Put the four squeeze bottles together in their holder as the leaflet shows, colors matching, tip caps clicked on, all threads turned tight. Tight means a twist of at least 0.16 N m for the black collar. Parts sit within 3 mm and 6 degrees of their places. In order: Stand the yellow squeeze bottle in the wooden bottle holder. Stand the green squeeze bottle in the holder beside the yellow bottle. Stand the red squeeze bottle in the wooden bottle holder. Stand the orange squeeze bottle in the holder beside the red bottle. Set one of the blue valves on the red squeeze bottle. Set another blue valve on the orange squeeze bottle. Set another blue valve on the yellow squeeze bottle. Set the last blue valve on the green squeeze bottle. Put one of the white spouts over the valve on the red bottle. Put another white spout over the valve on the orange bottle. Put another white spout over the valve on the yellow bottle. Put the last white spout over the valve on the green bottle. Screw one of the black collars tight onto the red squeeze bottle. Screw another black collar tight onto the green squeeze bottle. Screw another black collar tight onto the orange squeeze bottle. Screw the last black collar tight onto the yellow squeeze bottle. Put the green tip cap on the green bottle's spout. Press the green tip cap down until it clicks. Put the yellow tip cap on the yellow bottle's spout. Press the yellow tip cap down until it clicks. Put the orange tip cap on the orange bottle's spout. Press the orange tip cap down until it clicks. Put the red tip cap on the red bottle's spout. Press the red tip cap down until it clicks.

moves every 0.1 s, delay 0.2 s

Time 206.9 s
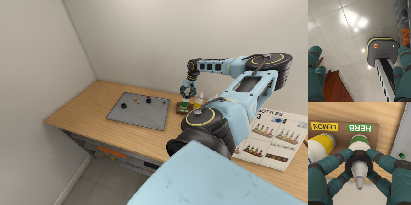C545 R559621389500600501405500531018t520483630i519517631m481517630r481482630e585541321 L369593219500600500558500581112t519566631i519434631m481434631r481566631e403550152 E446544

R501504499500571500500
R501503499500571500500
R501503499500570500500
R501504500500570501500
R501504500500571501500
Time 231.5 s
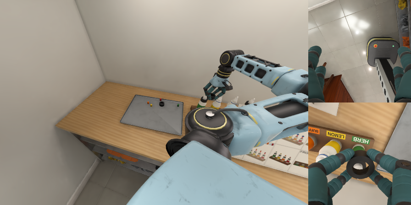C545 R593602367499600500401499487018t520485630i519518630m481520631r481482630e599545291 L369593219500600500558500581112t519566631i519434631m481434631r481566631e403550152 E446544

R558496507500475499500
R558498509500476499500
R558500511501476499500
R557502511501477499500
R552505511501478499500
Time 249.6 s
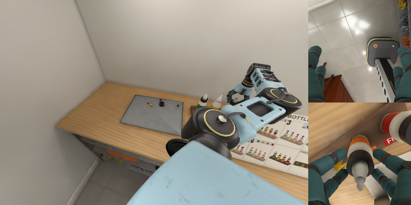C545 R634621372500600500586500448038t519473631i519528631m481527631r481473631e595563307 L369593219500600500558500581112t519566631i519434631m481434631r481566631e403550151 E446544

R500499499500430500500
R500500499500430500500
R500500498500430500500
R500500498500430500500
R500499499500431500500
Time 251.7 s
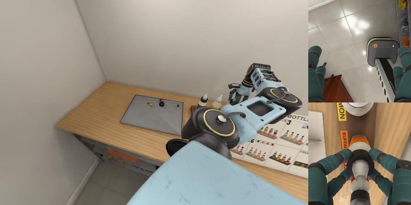C545 R634621373500600500517500599025t518481632i519522632m481522632r481481632e595562307 L369594219500600500558500581112t519566631i519434631m481434631r481566631e403550152 E446544

R500506499t500534479i500452463m500452463r500548461
R500507499500501500500t500532480i500454465m500453464r500546462
R501509500t499531481m500454465r500546463
R501509500500508500500t499530482i500455466
R501509501500521500500
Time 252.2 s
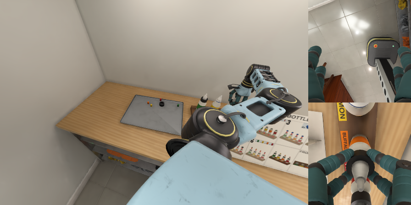C545 R635622373501600501518499598017t520485629i519518630m481518630r481484630e595563308 L369594219500600500558500581112t519566631i519434631m481434631r481566631e403550152 E446544

R501510501500538501500
R501510502500553501500
R502510501499563501500
R502511501499568501500
R502511501500570501500
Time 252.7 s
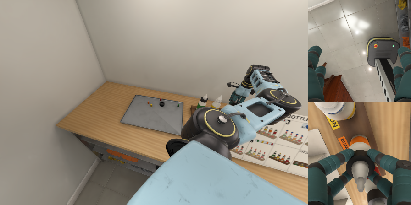C545 R635622373501600501566499575017t520485629i519518630m481518630r481484630e596564308 L370594220500600500558500581112t519566631i519434631m481434631r481566631e404550153 E446544

R502511501500571501500
R502510501500571501500
R502511502500571501500
R502511502500571501500
R502511501500571501500
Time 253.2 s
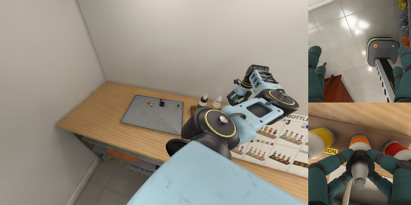C545 R635622373501600500599499483017t520485629i519518630m481518630r481484630e595565309 L370594220500600500558500581112t519566631i519434631m481434631r481566631e404550153 E446544

R503511501500572501500
R503511501500572501500
R503511501500564501500
R502511501500549501500
R502511501500532501500
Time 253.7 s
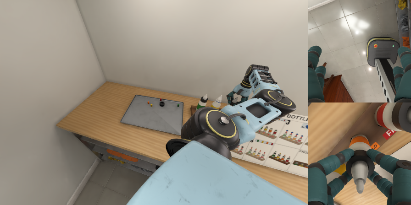C545 R635622373501600500539499408017t520485629i519518630m481518630r481484630e595566310 L370594220500600500558500581112t519566631i519434631m481434631r481566631e404550153 E446544

hold
R503511501500508500500
hold
hold
hold
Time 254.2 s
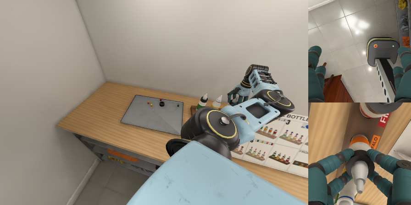C545 R635622373501600500513500401017t520485629i519518630m481518630r481484630e595566310 L370594220500600500558500581112t519566631i519434631m481434631r481566631e404550153 E446544

R502500501t499524487i500463477m500463477r500537475
R502498501t500509497i500486495m500486495r500514494
R502498501t500499500i500501500m500501500r500499500
Rt500497500i500503500m500503500r500497500
Rt500495500i500504500m500505500r500496500
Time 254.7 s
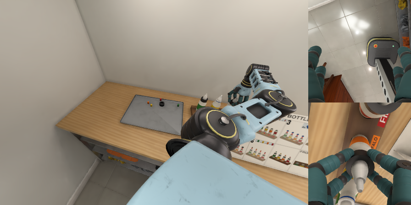C545 R634621372501600499512499401020t520484629i519520630m481519630r481483630e594565308 L369593219500600500558500581112t519566631i519434631m481434631r481566631e403550151 E446544

R500498498t499490501i500509500m500509500r500489500
R500490499t499488501i500510500m500511500r500488500
R500479499t498491502i500507501m500507501
R498463501500499500500t499497501i500502501m500502501r500497501
R494451503500496500500
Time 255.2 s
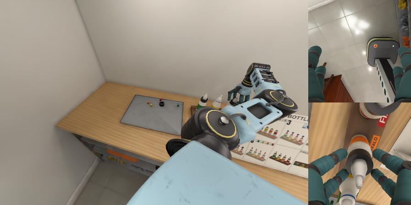C545 R634619372501600500512500401042t519471630i519529630m481529630r481471631e594564307 L369593219500600500558500581112t519566631i519434631m481434631r481566631e403550151 E446544

R484450510500490500500
R474457517500484501500r500501500
R467471523500479501500
R464484525500477500500
R463494525500476500500
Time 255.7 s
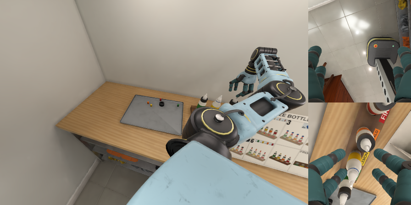C545 R627601378500600500527500404042t519471631i519529631m481529631r481471631e594557310 L369593219500600500558500581112t519566631i519434631m481434631r481566631e403550152 E446544

R463500523500476500500
R462503521500476501500
R462505518500476501500
R460507515500476501500
R460509513500476500500
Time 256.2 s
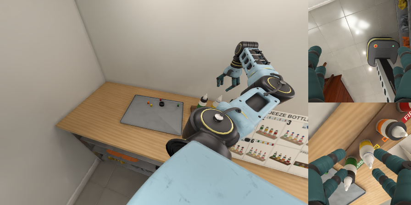C545 R612600388501600500559499419042t519471631i519529631m481529631r481471631e591557315 L369593219500600500558500581112t519566631i519434631m481434631r481566631e403550151 E446544

R458511511501476500500
R458512509501477500500
R457513507500477501500
R457515506500477501500
R457516505500476501500
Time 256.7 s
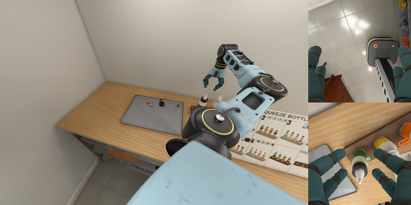C545 R594605393501600500583499444042t519471631i519529631m481529631r481471631e590559317 L369593219500600500558500581112t519566631i519434631m481434631r481566631e403550151 E446544

R456517504500476501500
R456516503500476501500
R456517503500477501500
R456517503500477501500
R456517504500477501500
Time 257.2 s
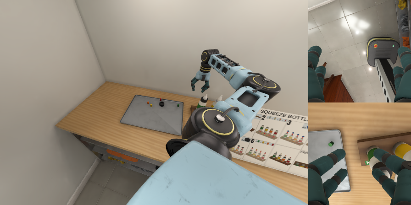C545 R575612396501600500597499476042t519471631i519529631m481529631r481471631e588559320 L369593219500600500558500581112t519566631i519434631m481434631r481566631e403550151 E446544

R456517503500476501500
R456517503500476500500
R456517503501476500500
R456516504501476500500
R456517503500477501500
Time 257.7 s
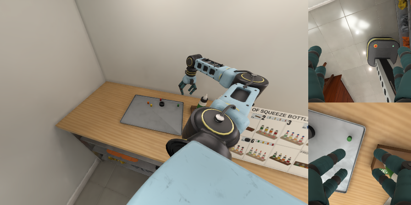C545 R556620398501600500599499511042t519471631i519529631m481529631r481471631e583559326 L369593219500600500558500581112t519566631i519434631m481434631r481566631e403550151 E446544

R456517504500477501500
R456517504500477501500
R456517504500476501500
R456517503500476501500
R456517503500476501500
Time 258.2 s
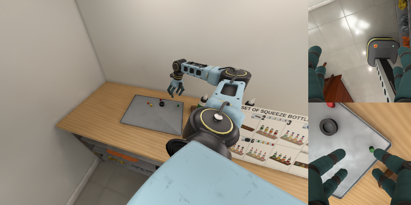C545 R537628400501600500590500544042t519471631i519529631m481529631r481471631e574559334 L370593219500600500558500581112t519566631i519434631m481434631r481566631e403550151 E446544

R458518503501477500500
R461520503501479500500
R472522502501485500500
R484521501
R494515500500497501500
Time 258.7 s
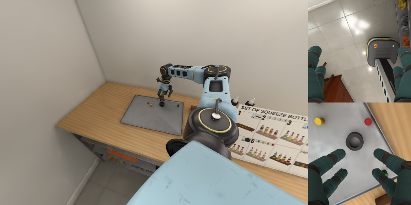C545 R520636402501600500571500570042t519471631i519529631m481529631r481471631e563560342 L370594219500600500558500581112t519566631i519434631m481434631r481566631e403550151 E446544

R499507499500499501500
hold
hold
hold
R500506499
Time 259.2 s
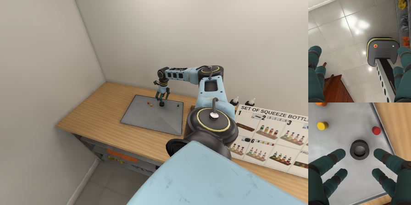C545 R518640402500600500569500573042t519471631i519529631m481529631r481471631e560560343 L370593219500600500558500581112t519566631i519434631m481434631r481566631e403550151 E446544

R500514499
R500525499
R501532499
R500531499e485506506
R501525499e488503503
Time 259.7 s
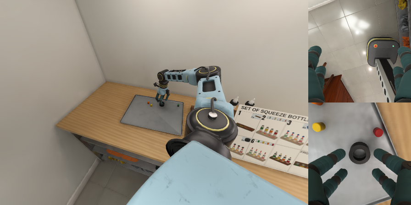C545 R518648402500600500569500572042t519471631i519529631m481529631r481471631e558562344 L370593219500600500558500581112t519566631i519434631m481434631r481566631e403550151 E446544

R501513499501500500500
R501505499
hold
hold
hold
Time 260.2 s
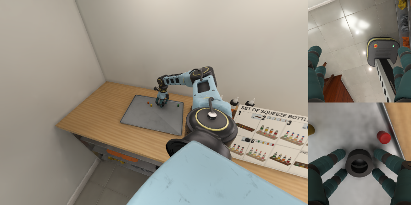C545 R518654402500600500569500572042t519471631i519529631m481529631r481471631e555563345 L370594219500600500558500581112t519566631i519434631m481434631r481566631e403550151 E446544

Rt500505500i500495500m500495500r500505500
hold
Rt500505500i500495500m500495500r500505500
Rt500505500i500495500m500495500r500505500
Rt500505500i500495500m500495500r500505500
Rt500505500i500495500m500495500r500505500
Rt500503500i500495500m500495500r500505500
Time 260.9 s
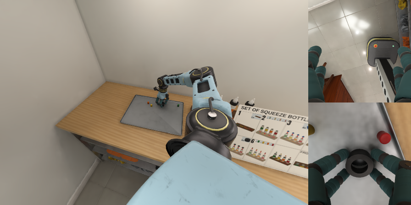C545 R518654402500600500569500572029t519478631i519523631m481523631r481477631e555563345 L370594219500600500558500581112t519566631i519434631m481434631r481566631e403550151 E446544

Rt500504499i500494499m500494499r500505499
Rt500512495i500482493m500482493r500517493
R500498499t500519492i500472487m500472487r500528487
R501491499t500521491i500469484m500469484r500531484
R503481498500498500500
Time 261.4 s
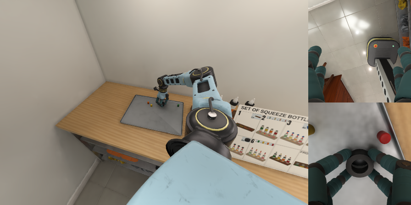C545 R518654402500600500569500572022t519482630i519519631m481519631r481481631e555563345 L370594219500600500558500581112t519566631i519434631m481434631r481566631e403550151 E446544

R513473497500492500500
R524468496500486500500
R534469496500480500500
R538471496500478500500
R539473495500477500500
